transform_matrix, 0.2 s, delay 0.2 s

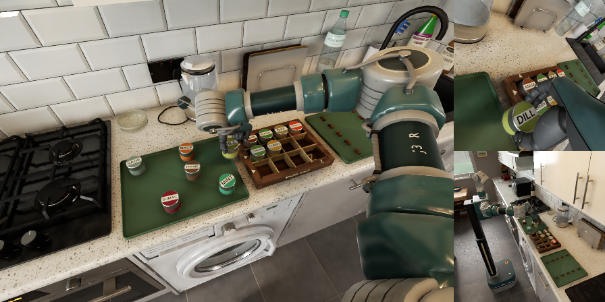R 542 -196 1033, -1 1 -100, 59 -81 -1, 45, tips 15 16 124, 24 76 125, 7 75 125, -10 43 56, -22 41 51. Base. Head -20 49. Camera 128 -31 1507, 62 -22 -75, -34 -94 0
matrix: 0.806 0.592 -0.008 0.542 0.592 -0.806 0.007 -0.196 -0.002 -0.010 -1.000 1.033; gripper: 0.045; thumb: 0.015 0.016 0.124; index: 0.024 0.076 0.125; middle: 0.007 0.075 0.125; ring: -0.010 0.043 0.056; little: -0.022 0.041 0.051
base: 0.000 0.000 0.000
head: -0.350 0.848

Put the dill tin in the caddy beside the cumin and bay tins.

matrix: 0.798 0.603 -0.004 0.541 0.603 -0.798 0.003 -0.299 -0.001 -0.005 -1.000 1.033; gripper: 0.030; thumb: 0.016 0.033 0.121; index: 0.023 0.067 0.124; middle: 0.006 0.065 0.122; ring: -0.010 0.043 0.055; little: -0.021 0.041 0.052
